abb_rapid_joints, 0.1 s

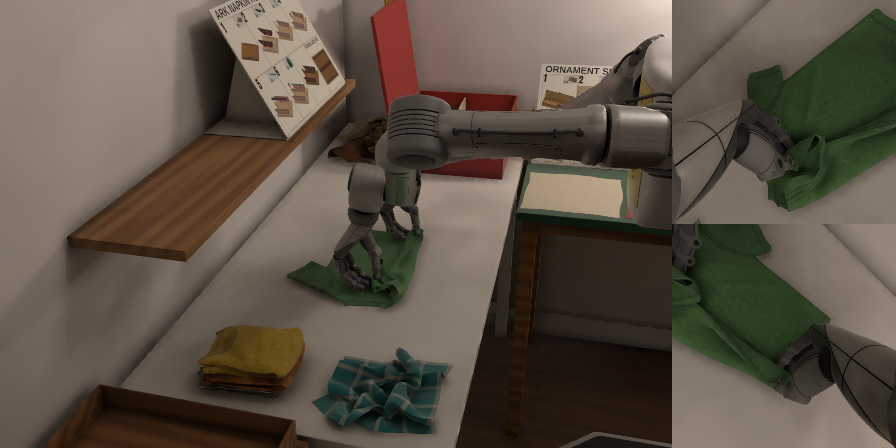R joints 38 38 -44 101 48 -95 52, 594 -205 28, -50 0 -87, 87 0 -50, 11, tips 17 40 133, 25 66 135, 7 68 136, -11 70 133. L joints 90 27 -114 89 81 -48 86, 634 23 31, -46 0 -89, -89 0 46, 10, tips 17 -38 133, 25 -64 136, 7 -64 135, -11 -70 132. Torso joints 739. Base. Camera 240 1415 888, 29 -85 -45, -95 -30 -4
T_ROB_R: MoveAbsJ [37.8,37.5,-44.0,100.6,47.8,-94.5,51.8], vmax, fine, tool0;
T_ROB_R: g_MoveTo 11.0;
T_ROB_R: Set_thumb [16.9,39.8,132.9];
T_ROB_R: Set_index [25.4,66.2,135.4];
T_ROB_R: Set_middle [6.7,67.8,136.0];
T_ROB_R: Set_ring [-11.2,70.5,132.8];
T_ROB_L: MoveAbsJ [89.8,27.1,-113.6,89.0,81.3,-48.2,85.7], vmax, fine, tool0;
T_ROB_L: g_MoveTo 9.9;
T_ROB_L: Set_thumb [16.5,-37.9,133.3];
T_ROB_L: Set_index [25.1,-64.2,135.6];
T_ROB_L: Set_middle [6.6,-63.6,134.7];
T_ROB_L: Set_ring [-11.3,-70.3,132.4];
Set_torso [739.3];
Set_base [0.0,0.0,0.0];

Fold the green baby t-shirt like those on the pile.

T_ROB_R: MoveAbsJ [35.8,38.4,-44.5,103.8,41.6,-90.7,53.3], vmax, fine, tool0;
T_ROB_R: g_MoveTo 42.2;
T_ROB_R: Set_thumb [13.9,20.8,133.9];
T_ROB_R: Set_index [24.4,79.2,135.4];
T_ROB_R: Set_middle [6.3,79.1,135.0];
T_ROB_R: Set_ring [-11.2,78.5,131.8];
T_ROB_L: MoveAbsJ [90.4,28.0,-116.6,92.8,69.2,-46.2,96.5], vmax, fine, tool0;
T_ROB_L: g_MoveTo 40.7;
T_ROB_L: Set_thumb [13.5,-21.8,134.3];
T_ROB_L: Set_index [25.1,-79.2,135.6];
T_ROB_L: Set_middle [6.6,-79.6,135.7];
T_ROB_L: Set_ring [-11.4,-78.4,131.4];
Set_base [0.0,0.1,0.0];
